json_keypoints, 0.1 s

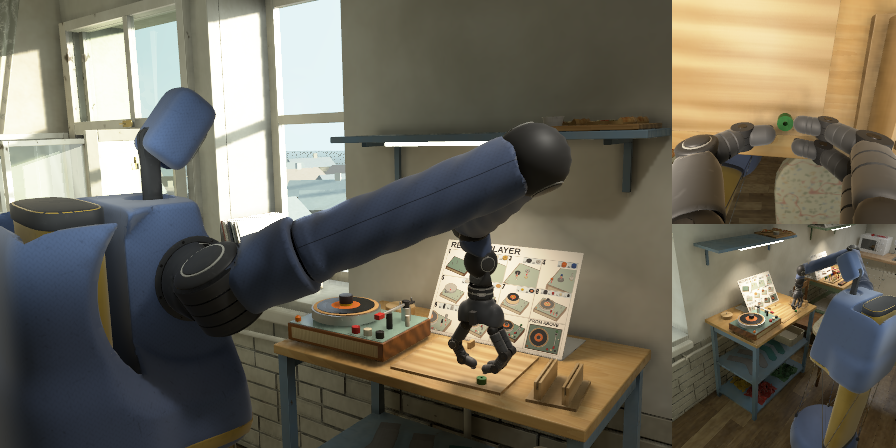R 724 -279 45, 0 0 -100, 24 -97 0, 19, tips 0 -22 159, 15 20 160, -15 20 160. Base. Camera -401 -1168 623, 61 78 -15, 78 -62 -3
{"arm": {"points": [723.3, -279.0, 165.1, 719.0, -260.3, 45.0, 728.5, -298.5, 45.1], "thumb": [0.0, -21.7, 158.8], "index": [15.2, 20.2, 160.0], "middle": [-15.2, 20.2, 159.8]}, "base": [0.0, 0.0, 0.000]}

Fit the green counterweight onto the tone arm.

{"arm": {"points": [723.3, -280.3, 143.4, 718.4, -258.9, 23.4, 729.1, -302.0, 23.5], "thumb": [0.0, -24.3, 158.8], "index": [15.2, 22.8, 160.0], "middle": [-15.2, 22.7, 159.7]}, "base": [0.1, 0.1, 0.000]}
